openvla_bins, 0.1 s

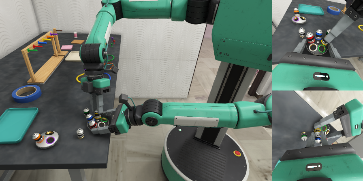R -149 72 639, 2 97 25, 80 13 -58, 21. L -137 120 627, -92 22 33, 16 -55 82, 79. Camera 471, 4 -83 -56

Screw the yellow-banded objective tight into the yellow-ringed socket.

128 128 128 129 165 138 36 128 128 128 128 128 128 162
